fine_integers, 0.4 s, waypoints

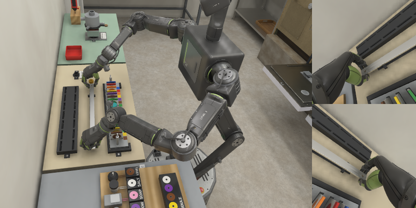R 549 -263 30, 0 0 -100, 100 -8 0, 17, tips 15 29 124, 24 61 126, 7 61 125, -10 42 57, -22 41 52. L 586 166 29, -1 -1 -100, -100 8 1, 17, tips 14 -31 124, 23 -63 125, 6 -64 125, -10 -41 57, -22 -41 52. Base. Camera 594 897 947, -27 -69 -67, -96 28 9
54926,-26269,3001,23082,21247,31,1722,1489,2899,12421,2392,6115,12579,689,6127,12523,-973,4168,5657,-2182,4107,5172,58559,16602,2898,21240,-23042,1,1740,1449,-3105,12400,2323,-6328,12501,591,-6362,12489,-988,-4126,5677,-2154,-4105,5191,0,0,0

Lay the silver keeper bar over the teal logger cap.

54984,-26163,4805,23062,21254,20,262,1683,4367,11968,2265,5330,12346,587,5399,12211,-1072,4285,5547,-2188,4226,5058,58494,16598,4667,21238,-23044,4,257,1565,-4378,12010,2242,-5690,12306,544,-5702,12201,-1006,-4340,5566,-2162,-4224,5079,0,2,0
